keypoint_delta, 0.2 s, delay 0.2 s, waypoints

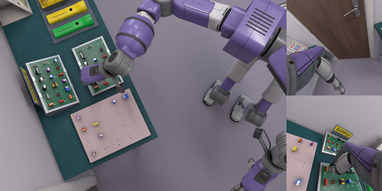R -167 1192 298, -4 100 0, -100 -4 -4, 5, tips 16 32 125, 16 59 125, 6 44 69, -10 41 60. L 327 1027 -41, 0 100 0, 53 0 85, 96, tips 15 12 123, 21 -106 124, 4 -106 125, -13 -107 122. Base. Camera 2048, 2 98 21, 100 -2 0

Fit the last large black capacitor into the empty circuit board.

R482500542494500498505501511t501505499i500496499m500500501r500499501 L501500500498501500498500500 B500500500
